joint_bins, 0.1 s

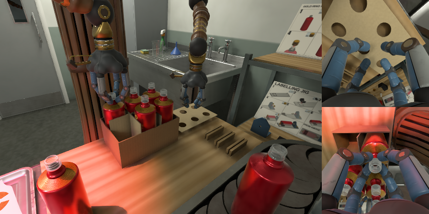R joints 37 70 -132 113 52 -63 -45, 447 -102 237, 0 0 -100, -75 67 1, 20, tips 0 -20 177, 20 -1 177, 0 20 177, -20 0 177. L joints 79 48 -129 96 38 -66 48, 457 305 107, 0 0 -100, -100 -6 0, 42, tips 0 30 179, 30 0 179, 0 -31 179, -31 0 179. Torso joints 689. Base. Camera 1022 -260 519, -73 48 -49, 54 84 1

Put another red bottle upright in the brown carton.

128 128 128 128 128 128 128 30 128 127 128 128 128 128 128 128 128 128 128 128 128 128 128 128 128 128 128 55 128 128 128 128 128 128 128 128 128 128 128 128 128 128 128 128
